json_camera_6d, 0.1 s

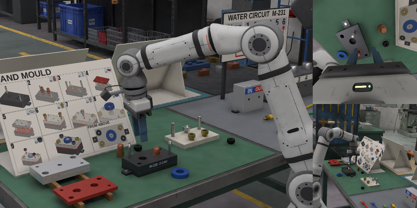R -47 91 1497, 11 93 35, -39 -28 88, 42. Base. Camera 624, 1 -95 -30
{"arm": {"position": [-0.047, 0.091, 1.497], "rotation": [-0.914, 0.232, -0.332, -0.390, -0.283, 0.877], "gripper": 0.042}, "base": [0.000, 0.000, 0.000]}

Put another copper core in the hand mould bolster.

{"arm": {"position": [-0.054, 0.090, 1.500], "rotation": [-0.964, 0.114, -0.242, -0.266, -0.297, 0.917], "gripper": 0.042}, "base": [0.000, 0.000, 0.000]}
